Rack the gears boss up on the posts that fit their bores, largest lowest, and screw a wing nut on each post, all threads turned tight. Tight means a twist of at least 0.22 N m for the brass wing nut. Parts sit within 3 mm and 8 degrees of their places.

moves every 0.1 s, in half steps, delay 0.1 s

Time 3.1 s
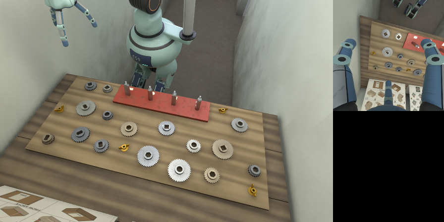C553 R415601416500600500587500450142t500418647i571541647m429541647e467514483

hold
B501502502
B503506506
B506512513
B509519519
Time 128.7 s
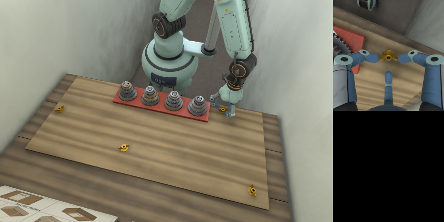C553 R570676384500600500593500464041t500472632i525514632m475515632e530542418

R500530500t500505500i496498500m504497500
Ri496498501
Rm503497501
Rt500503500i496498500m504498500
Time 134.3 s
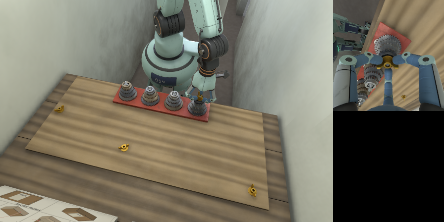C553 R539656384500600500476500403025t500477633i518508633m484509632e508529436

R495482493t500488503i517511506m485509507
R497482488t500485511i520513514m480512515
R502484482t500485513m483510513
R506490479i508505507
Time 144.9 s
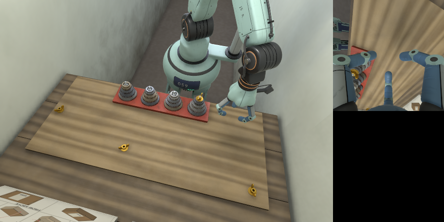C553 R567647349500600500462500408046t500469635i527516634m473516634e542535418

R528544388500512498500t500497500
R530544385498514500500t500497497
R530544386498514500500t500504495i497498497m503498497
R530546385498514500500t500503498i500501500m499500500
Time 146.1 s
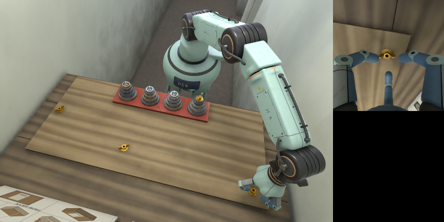C553 R580671296500600500444500417046t500469633i527516632m473516633e557582376

hold
R501516506500498500500
R503532510t500503500i496497500m504497500
R501542508500498500500
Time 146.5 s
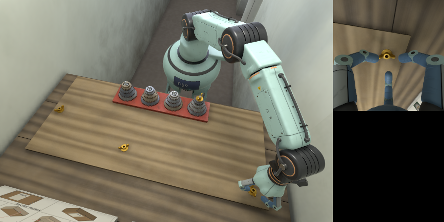C553 R580673297500600500444500417046t500470633i527516632m473516633e557582376

R500544502t500504500m504497500
R500530500t500505500i496498500m504498500
R500510500t500505500i496498500m504498500
Ri496498500m504498500
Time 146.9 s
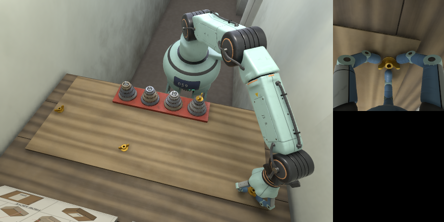C553 R581680297500600500445500417033t500476633i522512632m479512632e557584375

Rt500503500i496498500m504498500
Rt500503500i496498500m504498500
Rt500503500i496498500m504498500
Rt500503500i500500501m501500500
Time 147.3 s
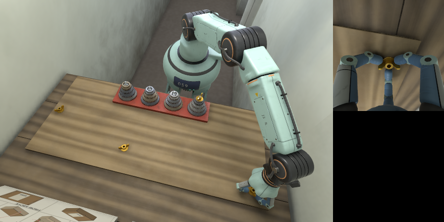C553 R580680297500600500445500417026t500479633i518510633m482510633e557584375

Rt500504500i500501500
Rt500501499i496498498m504498498
Rt500502498i494497497m506496497
R500500502i493496497
R493482511500498500500t500503498
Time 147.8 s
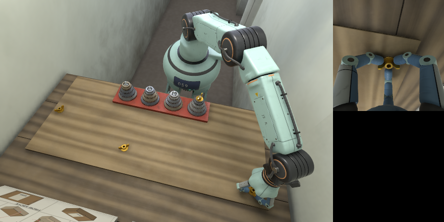C553 R580680297500600500445500417024t500480633i518510633m483509633e557584375

R483462524500494500500
R460456552500486500500t500504498i493497496m507497496
R441460580500478500500i493496496m508497496
R432462597500470500500t500505497i492495495m509497495
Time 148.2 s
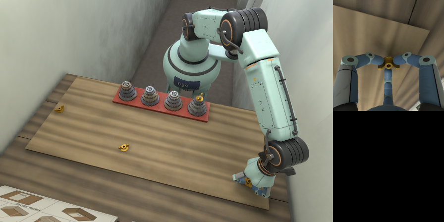C553 R573672308500600500453500412024t500480633i518510633m483509633e552567383

R427464603500466500500
R425466603502462500500t500506496i490495493m510496494
R427466601502460500500
R427466601502458500500t500507496i488494493m511495493
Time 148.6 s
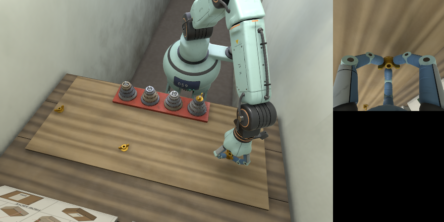C553 R557664330501600499479499402024t500480632i518510633m483509633e542547399

R427466601502458502500t500508496i488493492m512494493
R427466601502458502500i487493492m513494492
R427466603502456502500t500509495i486493491m513493491
R425466603502456502500
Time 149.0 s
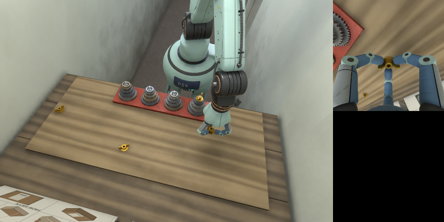C553 R541657352500600499511499401024t500480633i518510633m483509633e535534418

R425468601502458502500t500510494i485492490m514492490
R427472601504460500500
R427478603504462500500
R425486603502464502500
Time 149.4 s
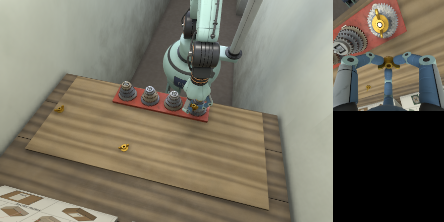C553 R525650374501600499540499408024t500480633i518510633m483509633e532527438

R430494595502470502500
R446500575502478502500
R463504548502486502500
R479504524
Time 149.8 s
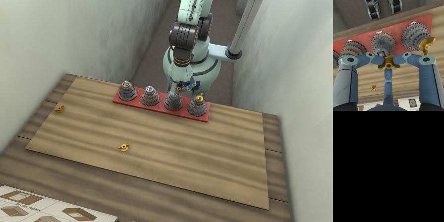C553 R514650390500600499555499416024t500480633i518510633m483509633e535525449

hold
hold
R500500500
R500502500
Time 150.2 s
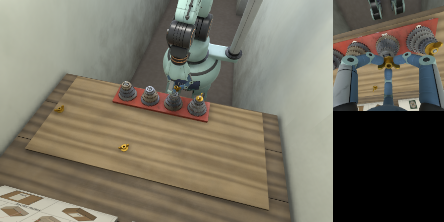C553 R513650392500600500555500417024t500480633i518510633m483509633e535525449

R494508497
R488514495502498500500
R492516495
R500512496500500500500
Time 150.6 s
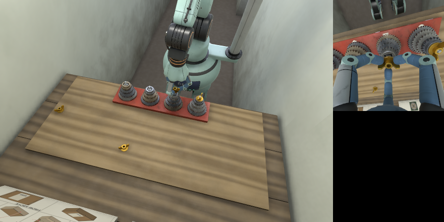C553 R511653391500600501556501417024t500480633i518510633m483509633e534525446

R504506500
R502502504
R500502504i485492489m515493490
R498502502
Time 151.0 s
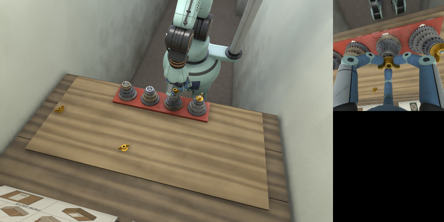C553 R512654391500600500556500417024t500480633i518510633m483509633e534525445

hold
R498504500
R500506500
R502508500
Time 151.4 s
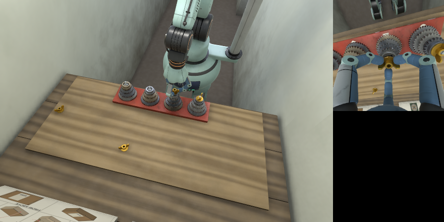C553 R511654391500600500556500417024t500480633i518510633m483510633e533526444

R502510500
R500510500
hold
hold
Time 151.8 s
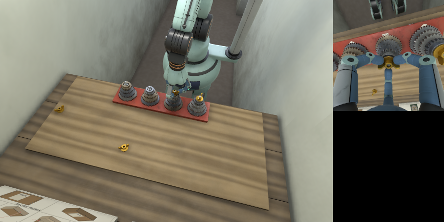C553 R512656391500600500556500417024t500480633i518510633m483510633e533526443

R500502500500546500500
R500502500500592500500
R500502500500612500500
R500502500500606500500
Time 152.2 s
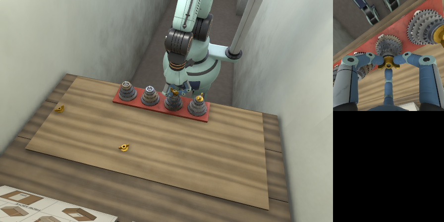C553 R511656391500600500496500400024t500480633i518509633m483510633e533526443

R500502498500568500500
hold
hold
hold
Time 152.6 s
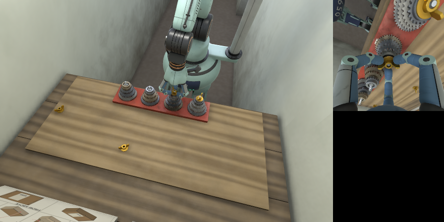C553 R511656391500600500476500403024t500480633i518509633m483510633e533526443

Rt500505497i491496495m508496495
R500500498t500501500i499500500m501500500
Rt500498500i502501500m498501500
Rt500495500i504502500m496502500
Rt500489500i510506500m490506500
Rt500487505i519512512m481511512
Rt500483512i515509512m481511514
Rt500486512i512508511m487508511
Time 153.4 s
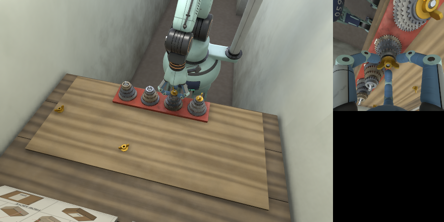C553 R511656391500600500476500403052t500468636i531517640m470517640e533526443

hold
hold
hold
Rt500499500
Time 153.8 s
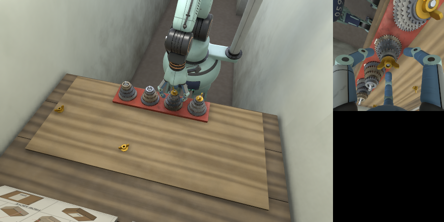C553 R511656391500600500476500403073t500456646i539523647m461523647e533526443

Rt500499500
hold
R500498500
R500494500
R498490498
R497484494
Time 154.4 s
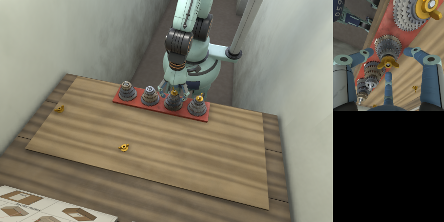C553 R511655391500600500476500403074t500455646i539523647m461523647e533526444

R497482488
R500484484
R504488478
R509494475
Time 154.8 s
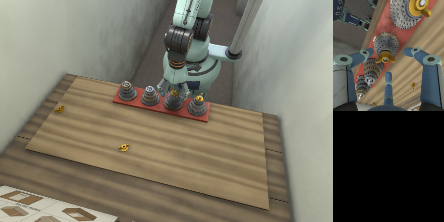C553 R511652388500600500476500403074t500455646i539523647m461523647e533526444

R511498473
R513500471
R508500465
R494500457
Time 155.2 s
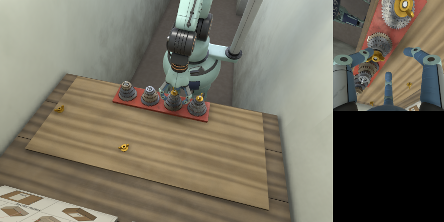C553 R514651381499600501476501403074t500455646i539523647m461523647e532526440

R478500461
R460500478
R454500501498500500500
R459500524
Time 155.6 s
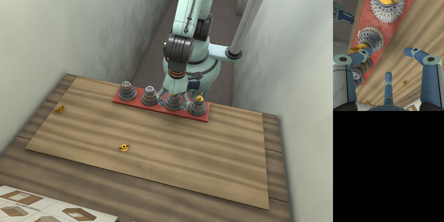C553 R507651376500600500476500403074t500455646i539523647m461523647e530528435

R478502540
R501502548
R524502541
R542500524500500500500t500497501
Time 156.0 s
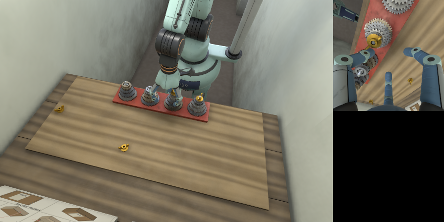C553 R505651383500600500476500403073t500458646i539523647m461523647e532526441

R544500499
R539500474t500497501
R522500458t500498500
R499500452
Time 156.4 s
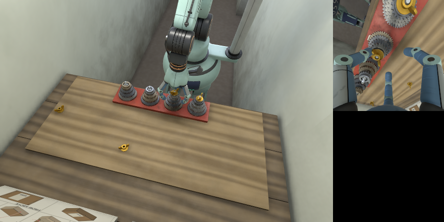C553 R513651382500600500476500403076t500453647i539523647m461523647e532526440

R476500461
R458500478t500504500
R454500501t500505499
R457502528t500504499
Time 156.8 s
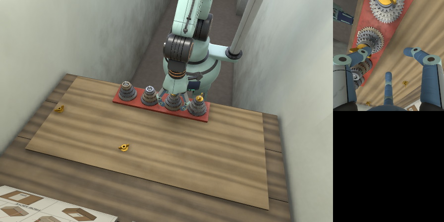C553 R508651375500600500475500403075t500453647i539523647m461523647e530528435

R477502544
R503502549
R526502539t500498501
R542500520t500496501
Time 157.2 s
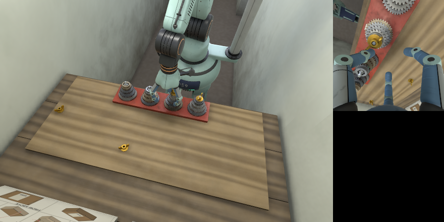C553 R506652384500600500476500403072t500458646i539523647m461523647e532526441

R545500497t500496501
R537500474t500496501
R520500458
R495500451
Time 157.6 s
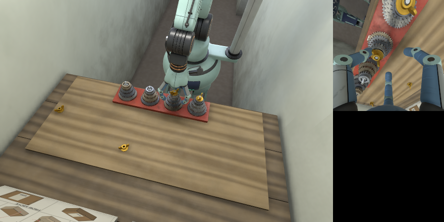C553 R513652382500600500476500403076t500452647i539523647m461523647e532527440

R474500461
R458500480t500504499
R453500505t500506499
R457502530
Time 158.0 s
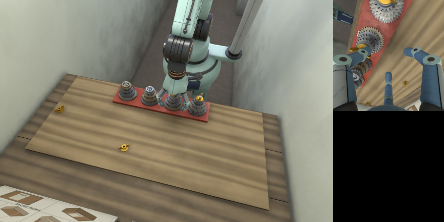C553 R506652376500600500475500403075t500455647i539523647m461523647e530528435

R481502544500494500500
R511502547500488502500
R534500536500484502500t500497500
R550500517500482500500
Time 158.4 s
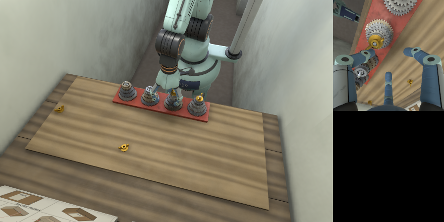C553 R506652384500600500481500402072t500458646i539523647m461523647e532526441

R551500493500482500500t500496500
R544500468500482500500t500496501
R525502456500482498500
R499502452500482498500t500501500
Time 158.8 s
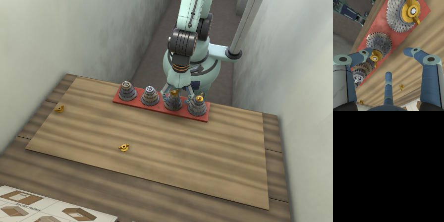C553 R516652380500600500497500400077t500451647i539523647m461523647e532527439

R478500463500482500500t500503500
R462500482500482500500t500505500
R455500507500480500500t500505500
R467500531498480500500t500502500
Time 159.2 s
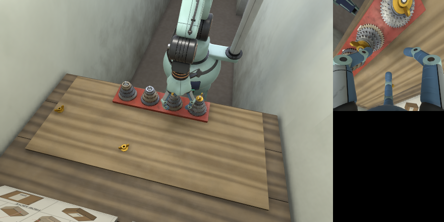C553 R511652375500600501508501400074t500455647i539523647m461523647e530528435

R491500545498482502500
R517500550500482502500
R536502536500482500500t500497500
R550502517500482500500t500496500
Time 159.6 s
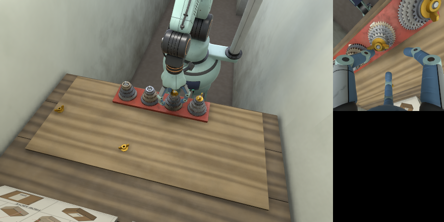C553 R512652385500600500523500403073t500458647i539523647m461523647e532526442

R551500495502482500500t500496500
R543500476502482500500
R526500466500484498500
R511500467500484498500
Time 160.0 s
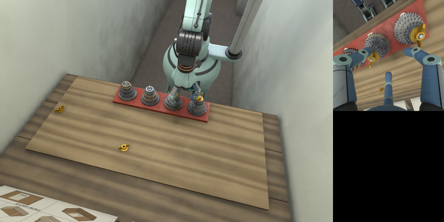C553 R520652382499600500535501406077t500451647i539523647m461523647e532526441

R495500469498494500500t500504499
R481500472498516500500t500506499
R470498475498532500500t500507499
R464498478498536500500t500509500
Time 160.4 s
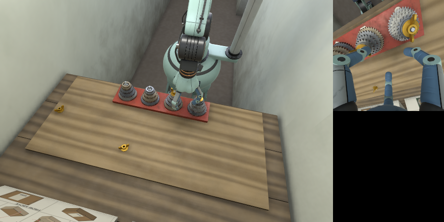C553 R519653377500600501527500404079t500449647i539523647m461523647e532527437

R460498480498534502500t500511499
R457498483500532502500t500512499
R455498485498530502500t500513499
R453498489498528502500t500515499
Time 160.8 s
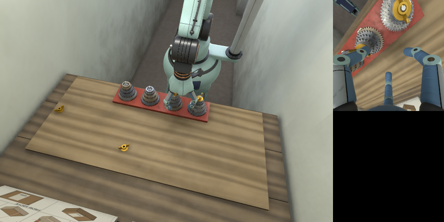C553 R514653375501600501496501400079t500448647i539523647m461523647e530528434

R452498493498526504500t500516499
R452498495500526504500t500518498
R458498496500514504500t500519498
R466498496500498504500t500521497
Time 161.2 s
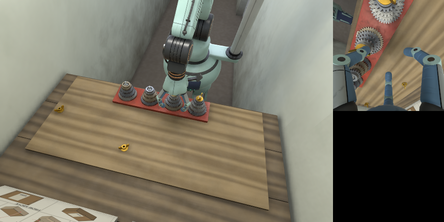C553 R510653375501600501471501404079t500448647i539523647m461523647e530528434

Rt500522497
Rt500523497
R474498495498484502500t500525496
Rt500526496
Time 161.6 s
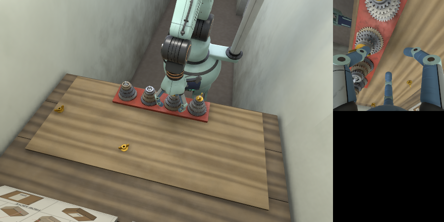C553 R509653375501600501467501406079t500448647i539523647m461523647e529528434

Rt500527495
R492500499
R525500509t500506499
R545500515500488502500t500487503
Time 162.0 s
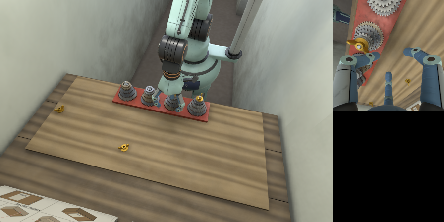C553 R507652375501600500472500404062t500474643i539523647m461523647e530528435

R533498507500478502500t500482504
R518500500500470500500
R512502497500466498500t500493501
R512500499500466500500t500497500
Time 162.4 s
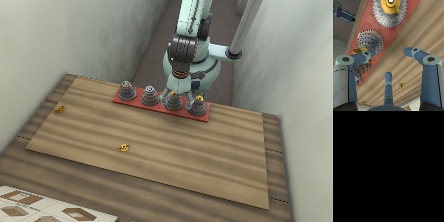C553 R514652376500600500489500401073t500457647i539523647m461523647e531527437

R514498501500468500500
R514500501500466500500
R512500501500466500500
R512500501500468500500
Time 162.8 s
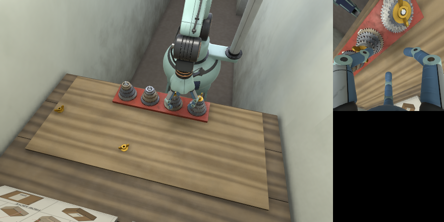C553 R517652376500600500515500401074t500455647i539523647m461523647e532527437

R512500503502468500500
R512500503502468500500
R512500503500468500500
R512500505500466500500
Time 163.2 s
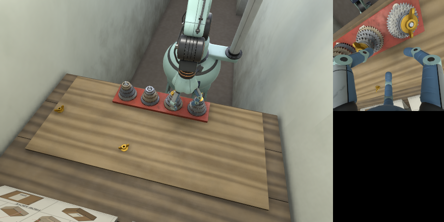C553 R520652377500600500541500409074t500455647i539523647m461523647e532527438

R511500507500466500500
R511500507500468500500
R511500507500468500500
R504500504500480500500
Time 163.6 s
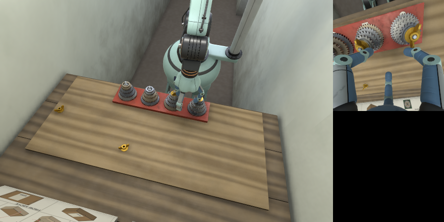C553 R523652378500600500562500422072t500455647i535525647m461523647e532527439

R488502495500508498500
R477502488500528498500i505498500
R474500483500536500500i504498500
R475500487500538500500i501499500
